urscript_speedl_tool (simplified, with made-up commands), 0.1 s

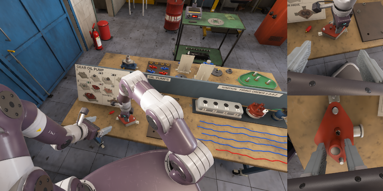R -111 834 444, 0 100 0, 15 0 99, 38. L -214 622 293, 35 73 58, 85 1 -52, 94. Base. Camera 905, 0 79 61, 100 0 0

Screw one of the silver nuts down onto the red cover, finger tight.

right: speedl(in_tool([-0.101, 0.057, -0.054, -0.01, 0.00, -1.31]), a=5)
right: rq_move(151)
left: speedl(in_tool([-0.002, -0.001, -0.002, 0.00, 0.00, 0.00]), a=5)
left: rq_move(0)
set_base([0.000, 0.000, 0.00])
